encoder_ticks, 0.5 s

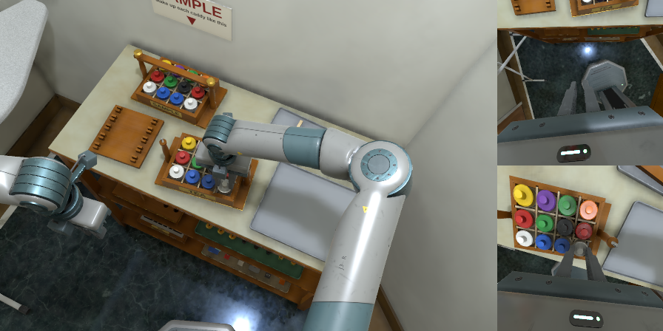R joints 104 22 -115 100 -80 69 -97, 596 -78 86, 0 0 -100, -17 -98 0, 27. L joints 111 45 -87 137 -68 91 -100, 393 180 247, 0 0 -100, -23 -97 0, 17. Torso joints 659. Base. Camera 175 -137 1087, 43 0 -90, 7 -100 3
3234,2297,742,3186,1140,2833,949,27,3306,2556,1055,3612,1278,3081,913,17,659,0,0,2048

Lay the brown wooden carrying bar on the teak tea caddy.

3257,2288,758,3073,1203,2880,1028,27,3306,2556,1055,3611,1278,3081,913,17,659,0,0,2048
